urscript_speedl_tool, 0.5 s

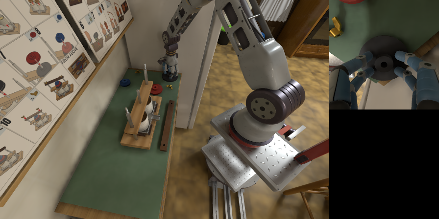R 37 648 814, 0 100 0, -58 0 82, 43, tips 19 -29 147, 18 29 146, -18 29 147, -18 -29 146. Base. Camera 688, 0 79 61, 100 0 0

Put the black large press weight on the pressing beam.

speedl(in_tool([0.000, 0.000, 0.000, 0.00, 0.00, 0.00]), a=5)
rq_move(204)
set_thumb([0.000, 0.017, 0.000])
set_index([0.000, -0.015, 0.000])
set_middle([0.000, -0.015, 0.000])
set_ring([0.000, 0.015, 0.000])
set_base([0.000, 0.000, 0.000])
